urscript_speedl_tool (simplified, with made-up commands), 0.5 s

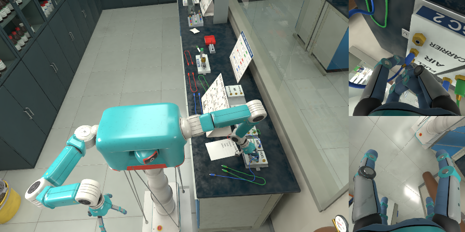R -358 937 321, 0 100 0, 100 0 3, 126, tips 0 -73 123, 72 0 123, 0 72 123, -72 0 123. L 428 1302 769, 63 69 -35, -61 72 33, 0, tips 0 -17 96, 15 0 124, 0 17 69, -4 0 121. Base. Camera 2226, -6 74 67, 100 8 0

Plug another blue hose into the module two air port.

right: speedl(in_tool([0.000, 0.000, 0.000, 0.00, 0.00, 0.00]), a=5)
right: rq_move(0)
right: set_thumb([0.000, 0.000, 0.000])
right: set_index([0.000, 0.000, 0.000])
right: set_middle([0.000, 0.000, 0.000])
right: set_ring([0.000, 0.000, 0.000])
left: speedl(in_tool([0.000, 0.000, 0.000, 0.00, 0.00, 0.00]), a=5)
left: rq_move(255)
left: set_thumb([0.000, 0.000, 0.000])
left: set_index([-0.013, 0.000, -0.003])
left: set_middle([0.000, 0.000, 0.000])
left: set_ring([0.000, 0.000, 0.000])
set_base([0.000, 0.000, 0.000])
